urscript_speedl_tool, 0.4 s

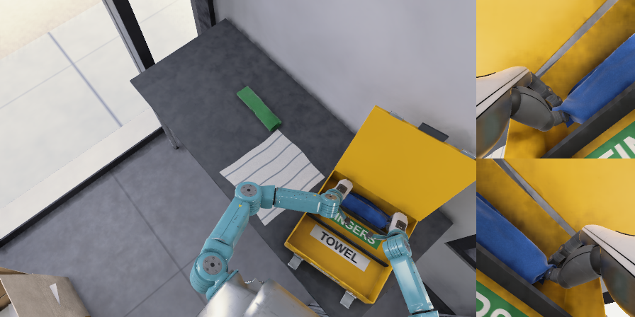R 533 1294 259, 10 99 13, 57 -16 80, 0, tips 16 39 124, 22 52 126, 4 44 123. L 360 1295 387, 11 99 13, -61 17 -77, 0, tips 17 -36 125, 22 -52 126, 2 -47 124. Base. Camera 1339, -4 92 39, 100 4 0

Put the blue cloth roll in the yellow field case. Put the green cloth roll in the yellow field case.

speedl(in_tool([-0.001, 0.003, 0.007, -0.02, 0.01, 0.00]), a=5) # right
rq_move(255) # right
set_thumb([0.000, 0.000, 0.000]) # right
set_index([0.000, 0.000, 0.000]) # right
set_middle([0.000, 0.000, 0.000]) # right
speedl(in_tool([0.000, 0.000, 0.007, 0.00, 0.00, 0.00]), a=5) # left
rq_move(255) # left
set_thumb([0.000, 0.000, 0.000]) # left
set_index([0.000, 0.000, 0.000]) # left
set_middle([0.000, 0.000, 0.000]) # left
set_base([0.000, 0.000, 0.000])
